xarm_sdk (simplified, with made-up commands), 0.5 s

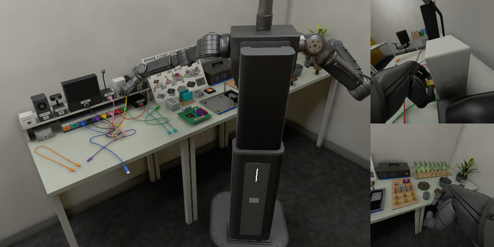R 422 -299 263, 4 50 -87, 100 -9 0, 8, tips 15 25 91, 15 55 92, 5 36 62, -8 34 56, -18 33 50. L 344 757 116, 20 42 -88, 81 -57 -9, 1, tips 9 -33 89, 14 -55 93, 5 -37 56, -8 -34 49, -18 -34 44. Base. Camera -1231 181 935, 83 11 -54, 10 -99 -5
right.set_servo_cartesian([422.2, -299.0, 262.8, -179.9, -30.0, 84.8])
right.set_gripper_position(86)
right.move_thumb(14.7, 24.6, 90.7)
right.move_index(14.9, 54.5, 91.7)
right.move_middle(5.0, 36.1, 62.4)
right.move_ring(-8.4, 33.6, 55.8)
right.move_little(-18.1, 33.0, 49.7)
left.set_servo_cartesian([343.5, 756.6, 115.8, -174.1, -27.3, 52.2])
left.set_gripper_position(6)
left.move_thumb(8.5, -33.0, 88.9)
left.move_index(14.4, -55.1, 93.1)
left.move_middle(5.1, -37.1, 55.7)
left.move_ring(-8.2, -34.1, 49.3)
left.move_little(-18.2, -34.3, 44.2)
base.move(0.0, 0.0, 0.0)

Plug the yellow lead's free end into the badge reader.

right.set_servo_cartesian([423.3, -299.6, 262.1, -180.0, -30.0, 84.8])
left.set_servo_cartesian([338.9, 747.1, 129.9, -174.0, -27.7, 51.4])
left.set_gripper_position(118)
left.move_thumb(15.9, -21.7, 90.8)
left.move_index(14.8, -54.0, 90.9)
left.move_middle(5.1, -36.1, 61.7)
left.move_ring(-8.2, -33.8, 57.2)
left.move_little(-17.4, -32.7, 49.3)
